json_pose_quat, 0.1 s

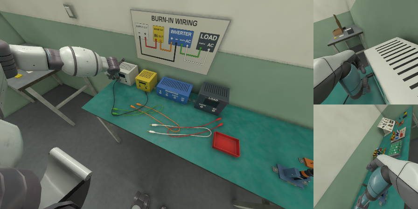R 362 -541 301, 87 45 -19, 43 -89 -13, 119, tips 21 -14 152, 30 130 154, 6 130 155. L 706 674 51, 26 -1 -97, -3 -100 0, 4, tips 24 -41 133, 26 -76 136, 9 -54 92. Base. Head 26 51. Camera 192 33 622, 57 28 -77, 44 -90 0
{"right": {"position": [0.362, -0.541, 0.301], "rotation": [0.188, -0.760, -0.131, -0.607], "gripper": 0.119, "thumb": [0.021, -0.014, 0.152], "index": [0.030, 0.130, 0.154], "middle": [0.006, 0.130, 0.155]}, "left": {"position": [0.706, 0.674, 0.051], "rotation": [0.003, 0.991, -0.016, 0.130], "gripper": 0.004, "thumb": [0.024, -0.041, 0.133], "index": [0.026, -0.076, 0.136], "middle": [0.009, -0.054, 0.092]}, "base": [0.000, 0.000, 0.000], "head": [0.453, 0.886]}

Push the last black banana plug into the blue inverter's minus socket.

{"right": {"position": [0.361, -0.540, 0.302], "rotation": [0.188, -0.760, -0.131, -0.608]}, "left": {"position": [0.683, 0.661, 0.070], "rotation": [0.004, 0.991, -0.025, 0.130], "thumb": [0.023, -0.041, 0.133], "middle": [0.008, -0.054, 0.093]}}
